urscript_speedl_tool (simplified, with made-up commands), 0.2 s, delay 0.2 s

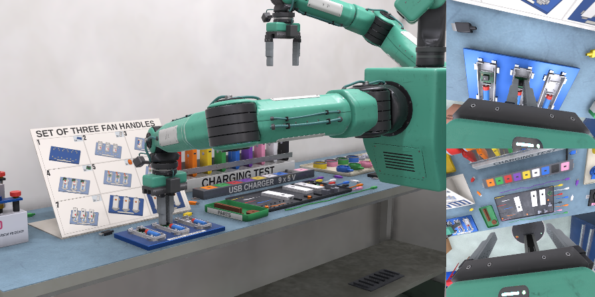R 188 20 1947, 0 100 0, 73 0 68, 110. L -149 419 1545, 1 100 -1, 73 0 68, 11. Base. Camera 1255, 0 15 99, 100 0 0

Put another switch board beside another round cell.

right: speedl(in_tool([0.000, 0.000, 0.000, 0.00, 0.00, 0.00]), a=5)
right: rq_move(0)
left: speedl(in_tool([-0.001, -0.002, 0.001, 0.00, 0.00, 0.00]), a=5)
left: rq_move(195)
set_base([0.000, 0.000, 0.00])
